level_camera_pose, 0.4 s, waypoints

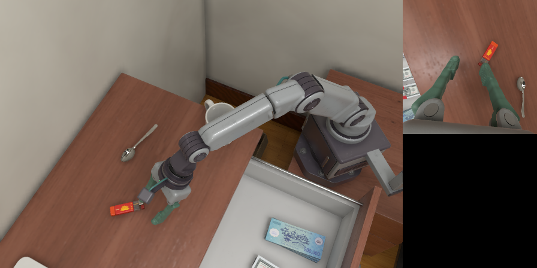R -131 835 245, -46 84 -29, -52 1 85, 43. Camera 1768, -2 89 46, 100 3 0
R467709311454584471448501585043

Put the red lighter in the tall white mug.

R459714316448584484472501596043
